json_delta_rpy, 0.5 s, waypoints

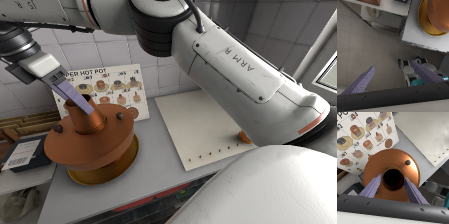R 555 -47 1129, 9 -25 -96, -95 -32 0, 75. L 331 290 1129, 0 0 -100, 0 -100 0, 128. Base. Head -40 40. Camera 136 -54 1367, 59 -49 -64, -64 -77 0

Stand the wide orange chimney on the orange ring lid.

{"right": {"rotation": {"roll": 0.0, "pitch": 0.0, "yaw": 0.3}, "grip": 0.70}, "left": {"position": {"x": -0.2, "y": 0.1, "z": 0.0}}}
